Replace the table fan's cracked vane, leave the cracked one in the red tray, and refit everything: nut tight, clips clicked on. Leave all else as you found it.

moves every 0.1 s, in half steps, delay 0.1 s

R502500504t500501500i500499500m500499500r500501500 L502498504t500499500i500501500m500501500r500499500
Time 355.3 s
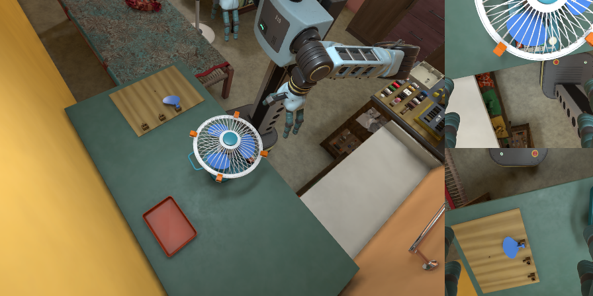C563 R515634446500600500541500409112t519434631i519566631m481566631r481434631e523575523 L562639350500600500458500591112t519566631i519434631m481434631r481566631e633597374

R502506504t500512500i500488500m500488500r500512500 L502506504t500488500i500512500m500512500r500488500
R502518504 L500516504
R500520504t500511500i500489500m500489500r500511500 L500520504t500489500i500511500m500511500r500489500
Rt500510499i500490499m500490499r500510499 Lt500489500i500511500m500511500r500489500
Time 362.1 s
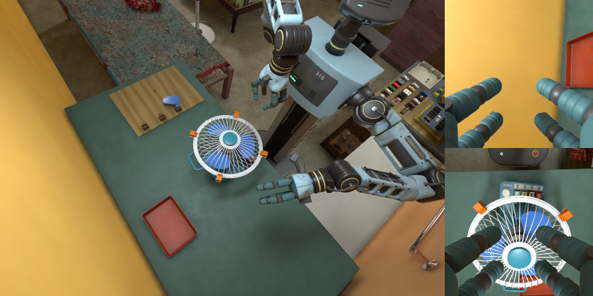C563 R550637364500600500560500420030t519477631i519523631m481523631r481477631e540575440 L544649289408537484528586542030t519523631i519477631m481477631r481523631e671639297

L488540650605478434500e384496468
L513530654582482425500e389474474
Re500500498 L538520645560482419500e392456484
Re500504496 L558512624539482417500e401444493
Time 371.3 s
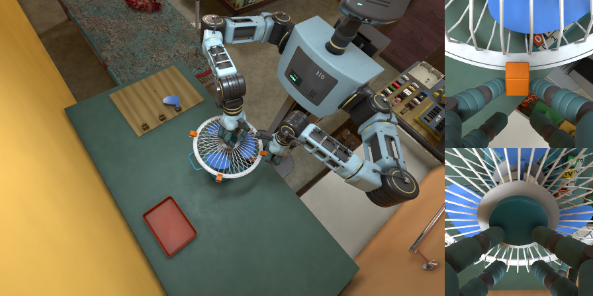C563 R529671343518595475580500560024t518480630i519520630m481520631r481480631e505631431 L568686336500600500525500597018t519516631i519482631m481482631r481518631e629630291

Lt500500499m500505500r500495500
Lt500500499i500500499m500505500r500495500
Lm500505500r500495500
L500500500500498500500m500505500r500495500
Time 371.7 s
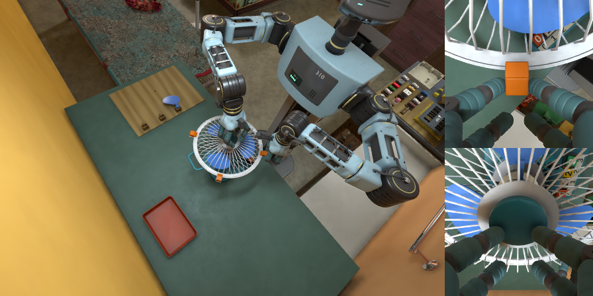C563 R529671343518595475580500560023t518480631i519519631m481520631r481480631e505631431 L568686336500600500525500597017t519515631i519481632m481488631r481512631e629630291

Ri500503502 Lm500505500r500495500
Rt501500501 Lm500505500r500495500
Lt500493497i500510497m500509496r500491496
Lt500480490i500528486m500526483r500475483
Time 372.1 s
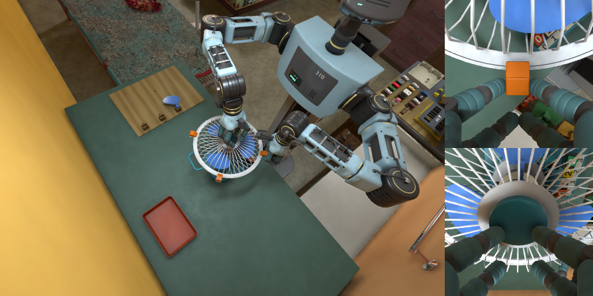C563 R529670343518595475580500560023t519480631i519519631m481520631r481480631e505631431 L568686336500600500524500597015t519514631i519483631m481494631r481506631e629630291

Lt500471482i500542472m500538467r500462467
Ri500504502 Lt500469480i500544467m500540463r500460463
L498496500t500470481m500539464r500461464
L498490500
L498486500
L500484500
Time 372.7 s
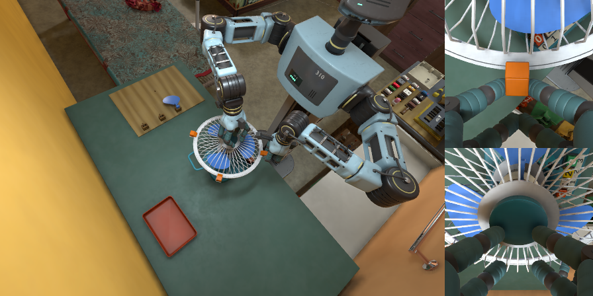C563 R529670343518595475580500560023t519480631i519520631m481520631r481480631e505631431 L568686336500600500524500597012t519512629i519484630m481495630r481505630e629630291

L500484502
L500482502
L498484502
Ri500505502 L498488500
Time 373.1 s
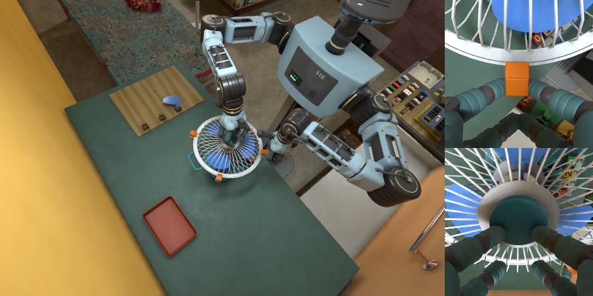C563 R529670343518595475580500560023t519480631i519520631m481520631r481480631e505631431 L568683336500600500524500597012t519512629i519484630m481495630r481505630e629629291

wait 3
Rt500499501
hold
hold
L498502500
hold
hold
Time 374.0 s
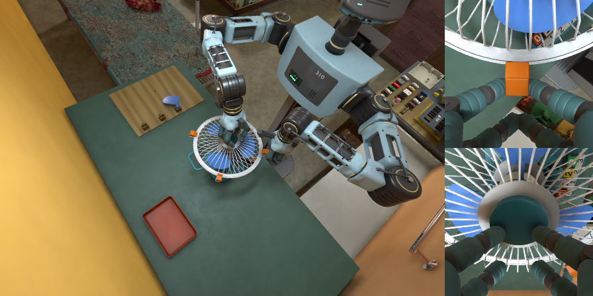C563 R529670343518595475580500560023t519480631i519520631m481520631r481480631e505631431 L568682336500600500524500597012t519512629i519484630m481495630r481505630e629628291

Ri500506502
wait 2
L501486492
Rt500498500 L502476480t500471482i500543466
L506474449
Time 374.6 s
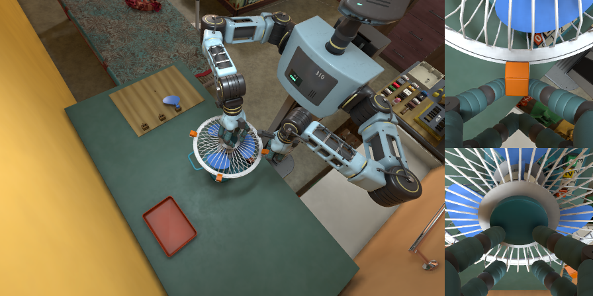C563 R529670343518595475580500560023t518480631i519520631m481520631r481480631e505631431 L568681335500600500524500597012t519512629i519484630m481495630r481505630e629628291

L509482419
L515490394e568502495
L515498384
Rt501499501 L515516384498500500500
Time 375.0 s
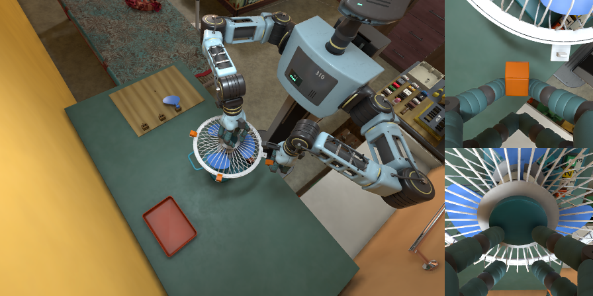C563 R529671343518595475580500560024t518480631i519519631m481520631r481480631e505631431 L570678321500600501524499597012t519512629i519484630m481495630r481505630e638628290

L514540390
Ri500507503 L511572412
L507598437
L504614461
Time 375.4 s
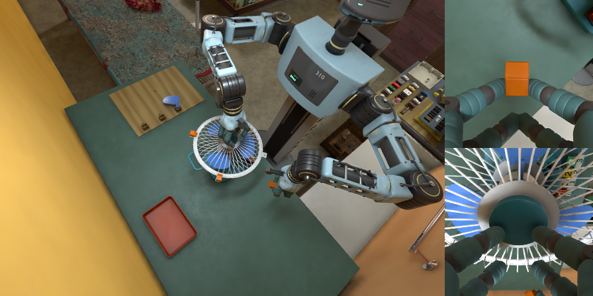C563 R529670343518595475580500560023t519480631i519520631m481520631r481480631e505631431 L573686303500600501524499597012t519512629i519484630m481495630r481505630e647632290

L503622475
Ri500508502 L502626484e494528499
L502628486
L501626488
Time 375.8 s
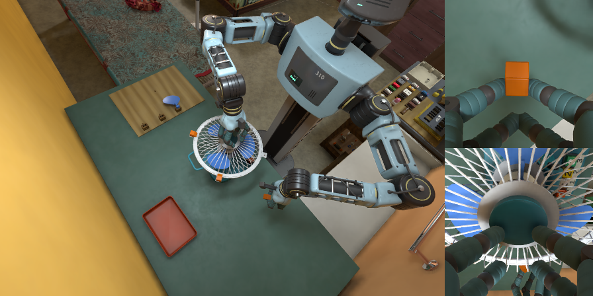C563 R529670343518595475580500560023t519480631i519520631m481520631r481480631e505631431 L574707298500600500524499597012t519512629i519484630m481495630r481505630e648638290

L501622488
Rt500498501 L501610490
L501594494
L500574498t500472483
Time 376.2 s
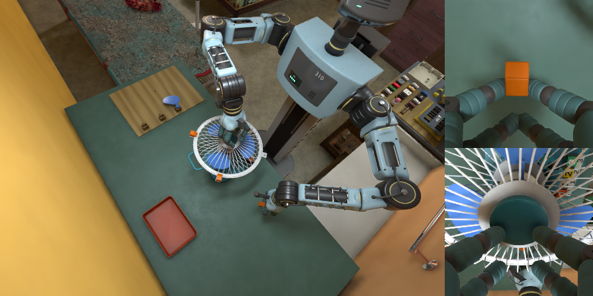C563 R529670343518595475580500560024t519480631i519520631m481520631r481480631e505632431 L574728295501600500524500597012t519512629i519484630m481495630r481505630e645644290

Ri500508503 L500558500
L500548500
L500540502
L498526502
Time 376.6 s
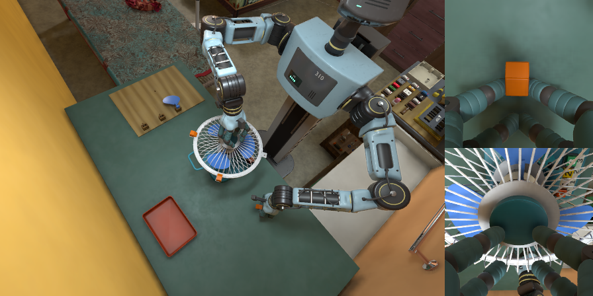C563 R529670343518595475580500560023t519480631i519520631m481520631r481480631e505632431 L574738295500600500524500597012t519512630i519484630m481495630r481505630e642648291

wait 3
Ri500510503 Lt500484493i500525487m500523485r500477485
Lt500499500i500499500m500499500r500499500
Lt500502500i500498500m500498500r500502500
Ri500511502 Lt500504500i500496500m500496500r500504500
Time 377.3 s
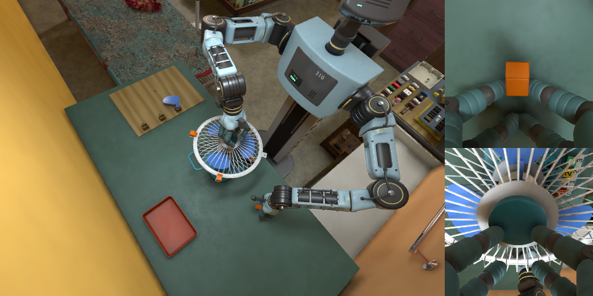C563 R529670343518595475580500560023t519479631i519519631m481520631r481480631e505632431 L574739295500600499524501597014t519513630i519483630m481494630r481505630e641649291

Lt500508500i500494500m500488500r500513500
Lt500510501i500492501m500487501r500513501
Lt500511502i500490502m500485502r500515502
Lt500511503i500489503m500486503r500514503
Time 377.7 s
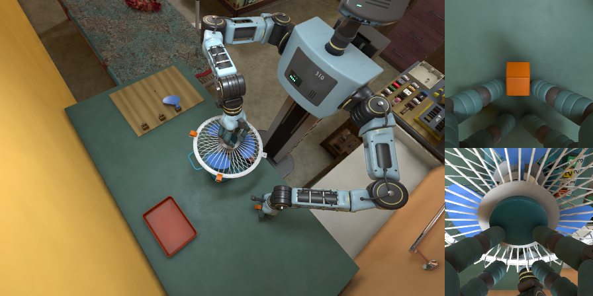C563 R529670343518595475580500560024t518480631i519520631m481520631r481480631e505632431 L574739295499600500524501597021t519518629i519481629m481487629r481512629e641649291

L502504502t500510503i500489503m500487503r500513503
L502492502t500503501i500500501m500498501r500502501
L502476502500502500500i500502500m500500501r500500501
Rt501498501 L500458502500504500500i500503500m500501500r500499500e508476497
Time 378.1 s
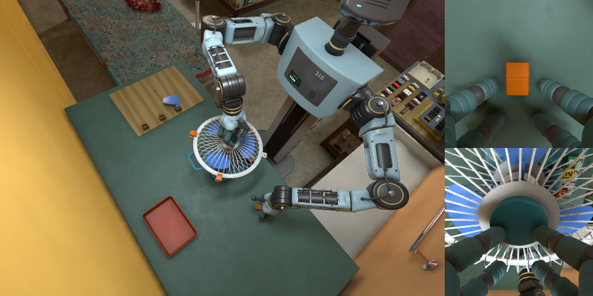C563 R529671343518595475580500560025t518480631i519522631m481520631r481480631e505632431 L574738295500600500524500597034t518525631i519475631m481479631r481521631e641649291

L496432502500512500500t500499500m500498500r500502500e512470497
Ri500507502 L490406503500526500500m500497500r500504500e512464497
L488386503500540498500
Ri500507503 L485372506500552498500
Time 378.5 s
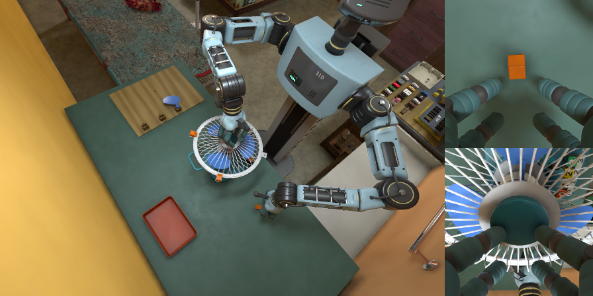C563 R529671343518595475580500560025t519481631i519522631m481520631r481480631e505631431 L573726295499600500534501594030t518524631i519477631m481478631r481522631e644644290

Rt501497502i500506503 L483366506500556498500
L481362506500558500500
Rt501497501 L476362505500560498500
Ri500506502 L469366507500564498500e470458499
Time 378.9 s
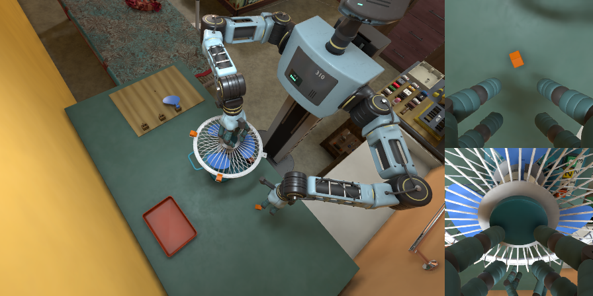C563 R529670343518595475580500560025t519480632i519521632m481520631r481480631e505631431 L570702295499600500563501578030t518523631i519477631m481477631r481524631e646638290

L449376512502568498500e450454501
L423394516502572498500
L400420523500572498500
L380448525500570500500
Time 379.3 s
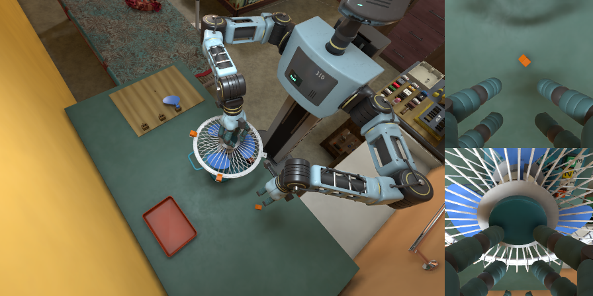C563 R529670343518595476580500560025t519479631i519521632m481520631r481480631e505631431 L561681297500600500589500546030t519523631i519477631m481477631r481524631e638630290

Rt500498501i500506501 L370474528500564500500
L365490531500560502500
L365498531498558502500
Ri500505501 L369502530498556502500
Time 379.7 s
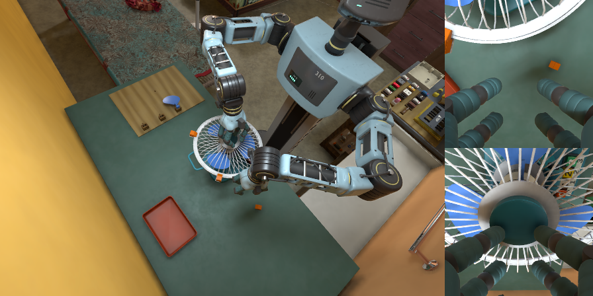C563 R529670343518595475580500560025t519480631i519521631m481520631r481480631e505631431 L538676301501600501600499508030t518523631i519477631m481477631r481524631e616627295

L386502527498550502500
Ri500504502 L410502520498538502500
L441502512498526502500
Ri500503502 L469504507
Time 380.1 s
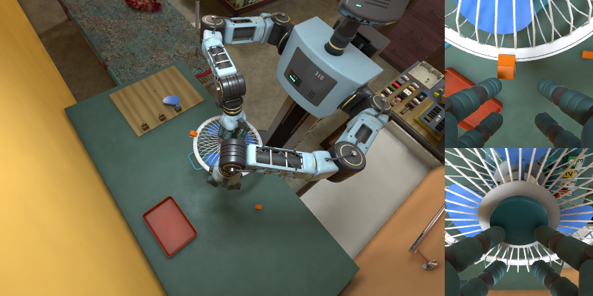C563 R529670343518595475580500560025t519480631i519522631m481520631r481480631e505631431 L519676305501600501598499479030t518523631i519477631m481477631r481524631e596628307

hold
Rt500497501 L498502500
hold
Ri500503501
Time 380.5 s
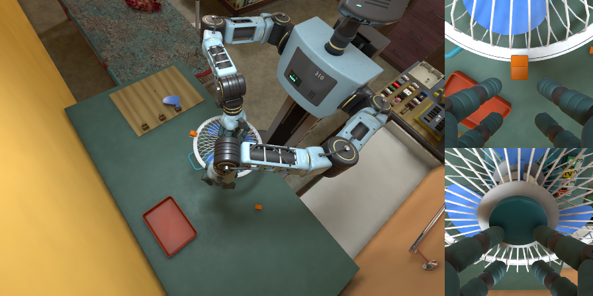C563 R529670343518595475580500560025t519480631i519521631m481520631r481480631e505631431 L516676306500600500597500476030t519523631i519477631m481477631r481524631e592628311

hold
L500504500
L500514502
L500526502e502508498
L500534502e500508498
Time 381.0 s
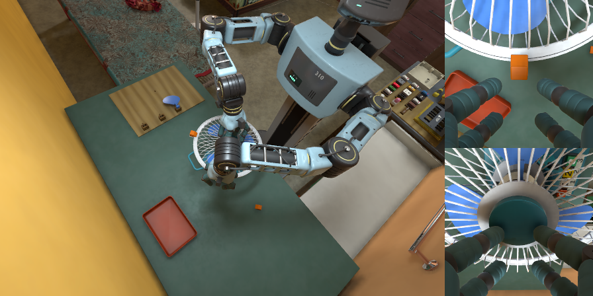C563 R529670343518595475580500560025t518479631i519521631m481520631r481480631e505631431 L516677306500600500597500476030t518523631i519477631m481477631r481524631e592629310

L500538502
L500538502
Rt501498501i500502501 L500532502
L500520500
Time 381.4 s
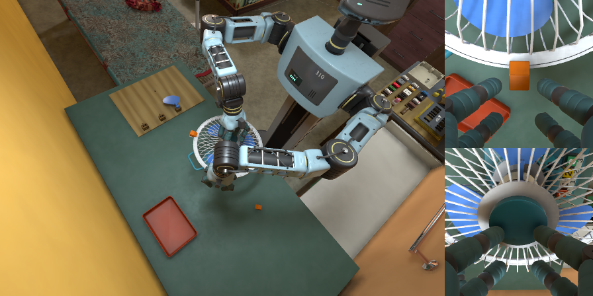C563 R529670343518595475580500560025t518479631i519521631m481520631r481480631e505631431 L517683306500600500597500476030t519523631i519477631m481477631r481524631e592630310

L500510500
L500504500
Lt500496500i500505500m500505500r500496500
hold
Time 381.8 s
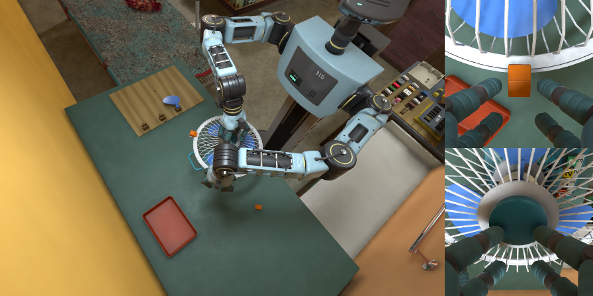C563 R529670343518595475580500560025t519480631i519521631m481520631r481480631e505631431 L516686306500600500597500476030t519523631i519477631m481477631r481524631e593632309

Lt500496500i500505500r500496500
Ri500501501 Lt500496500i500505500m500505500r500496500
Lt500496500i500505500m500505500r500496500
Lt500496500i500505500m500505500r500496500
